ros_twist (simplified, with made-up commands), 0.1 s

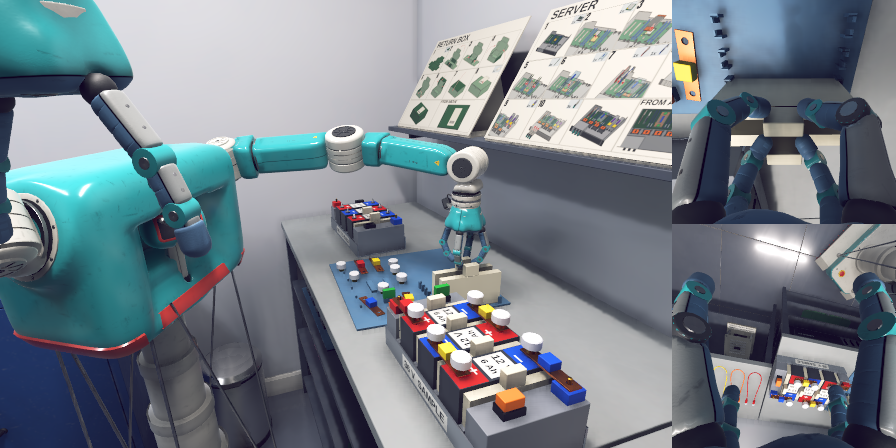R 388 -419 1275, -1 0 -100, 0 100 0, 126, tips 0 -73 123, 72 0 123, 0 72 123, -72 0 123. L 633 250 969, 0 1 -100, 32 95 1, 34, tips 0 24 123, 24 0 123, 0 -24 123, -23 0 123. Base. Camera 587 -578 1341, -27 91 -32, 96 27 -7

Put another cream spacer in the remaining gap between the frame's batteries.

right_twist: {linear: {x: 0.000, y: 0.000, z: 0.000}, angular: {x: 0.00, y: 0.00, z: 0.00}}
right_gripper: {position: 0.126}
right_thumb: {thumb_x: 0.000, thumb_y: 0.000, thumb_z: 0.000}
right_index: {index_x: 0.000, index_y: 0.000, index_z: 0.000}
right_middle: {middle_x: 0.000, middle_y: 0.000, middle_z: 0.000}
right_ring: {ring_x: 0.000, ring_y: 0.000, ring_z: 0.000}
left_twist: {linear: {x: 0.000, y: 0.000, z: 0.000}, angular: {x: 0.00, y: 0.00, z: 0.00}}
left_gripper: {position: 0.034}
left_thumb: {thumb_x: 0.000, thumb_y: 0.000, thumb_z: 0.000}
left_index: {index_x: 0.000, index_y: 0.000, index_z: 0.000}
left_middle: {middle_x: 0.000, middle_y: 0.000, middle_z: 0.000}
left_ring: {ring_x: 0.000, ring_y: 0.000, ring_z: 0.000}
cmd_vel: {linear: {x: 0.000, y: 0.000}, angular: {z: 0.00}}
